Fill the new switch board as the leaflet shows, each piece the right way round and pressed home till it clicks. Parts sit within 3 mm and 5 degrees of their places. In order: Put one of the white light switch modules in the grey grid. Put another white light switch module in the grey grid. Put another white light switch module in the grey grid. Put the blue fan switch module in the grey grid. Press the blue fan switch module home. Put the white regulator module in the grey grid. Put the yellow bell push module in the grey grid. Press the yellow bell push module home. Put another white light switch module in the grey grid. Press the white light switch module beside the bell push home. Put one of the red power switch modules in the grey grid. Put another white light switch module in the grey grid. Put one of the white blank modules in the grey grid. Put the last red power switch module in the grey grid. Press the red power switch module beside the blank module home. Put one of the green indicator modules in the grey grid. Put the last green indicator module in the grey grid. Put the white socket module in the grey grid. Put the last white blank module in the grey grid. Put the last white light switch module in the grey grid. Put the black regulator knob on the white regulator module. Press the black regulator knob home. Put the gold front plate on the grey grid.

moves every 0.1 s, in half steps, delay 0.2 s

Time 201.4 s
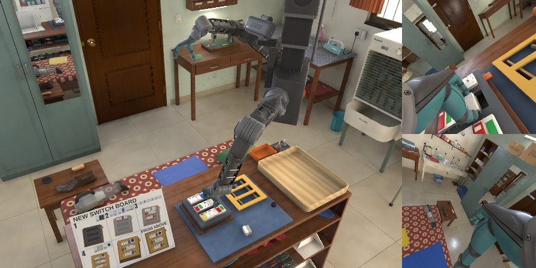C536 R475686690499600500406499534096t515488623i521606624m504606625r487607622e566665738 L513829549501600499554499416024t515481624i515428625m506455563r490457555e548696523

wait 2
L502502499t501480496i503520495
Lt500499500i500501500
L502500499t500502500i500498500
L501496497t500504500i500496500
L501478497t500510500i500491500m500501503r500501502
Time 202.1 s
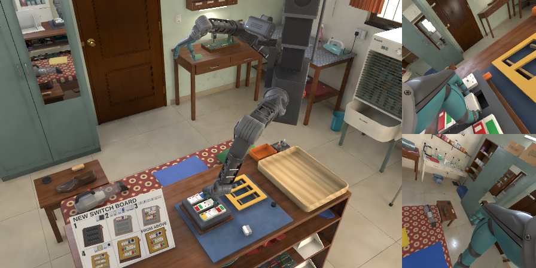C536 R475685690499600500406499534096t515488623i521606624m504606625r487607622e566665737 L514829549501600499554498416027t515483625i515426625m506455563r490457555e548695524

L507458492503502496500i500489500m500501506r500501505e482454522
L529458464507506488500t500505500i500493500m500500506r500501505e469452532
L555472434514510478500t500500499i501498500m500500506r500501505
L573492415520514468500t500499500m500500505r500501505
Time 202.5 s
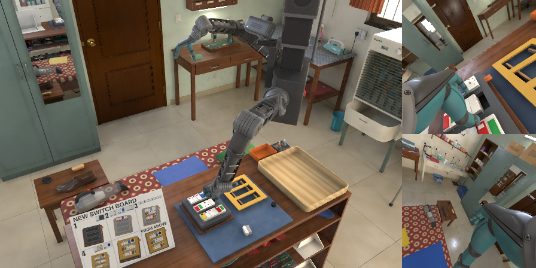C536 R475685690499600500406499534096t515488623i521606624m504606625r487607622e566665737 L515823548503600500553498415040t515491625i515416625m506457567r490458559e546690526

L577508410523516460500i500501500m500500504r500501504
L576522413522518458500r500501503e510578475
L573530415521518459500e552598451
L567536422516514464500m500500501e588608443
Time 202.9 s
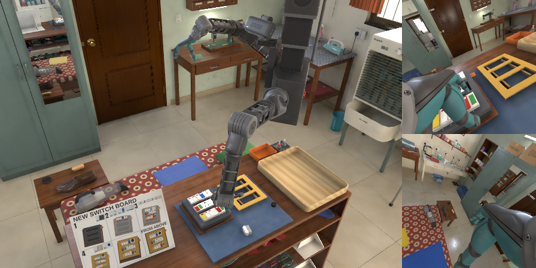C536 R475685690499600500406499534096t515488623i521606624m504606625r487607622e566665737 L531822531527595513544499410040t515491624i515416625m506456573r490459565e541692529

L560540430511512468500e605618450
L549542444508510474500e595620473
L538540460505506482500
L524530475502504490500
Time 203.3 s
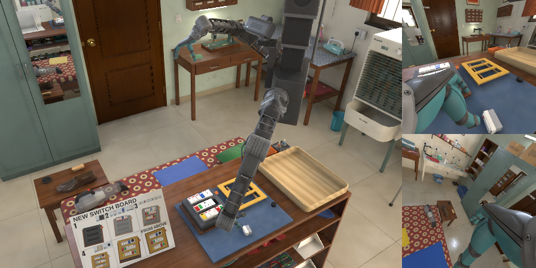C536 R475685689499600500406499534096t515488623i521606624m504606625r487607622e566665737 L546830514554582519533501406040t515491625i515416625m506456574r490460566e561721517

L505514491500502496500
hold
L498500501
hold
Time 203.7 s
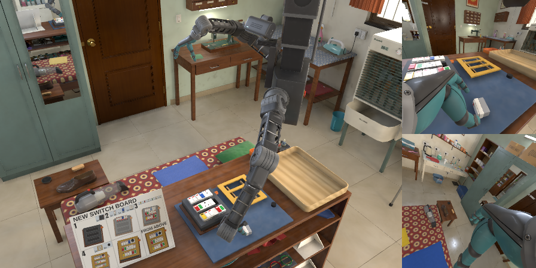C536 R475685690499600500406499534096t515488623i521606624m504606625r487607622e566665738 L549833511558579520532500405040t515491625i515416625m506456574r490460566e566731518

hold
hold
L500500500
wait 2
L513524505499502498500
L527546510497502495500
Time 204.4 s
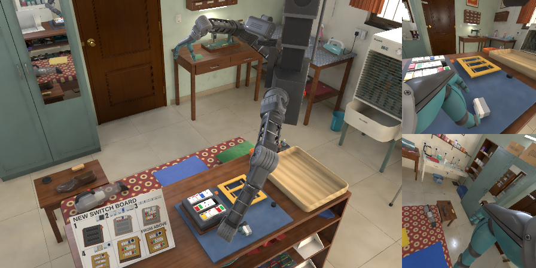C536 R475685690499600500406499534096t515488623i521606624m504606625r487607622e566665737 L549833511558579519532500405040t515491625i515416625m506456574r490460566e566731518

L527548511
L516532506
L506514499
hold
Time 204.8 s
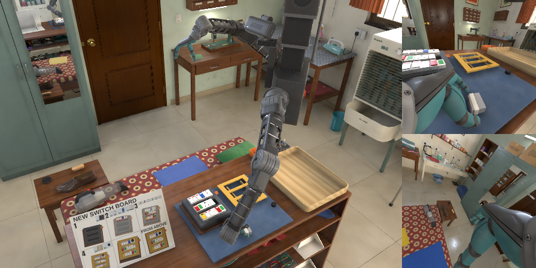C536 R475685690499600500406499534096t515488623i521606624m504606625r487607622e566665737 L554842512560578518531498405040t515491625i515416625m506456574r490460566e568738520

hold
L500500500
hold
hold
hold
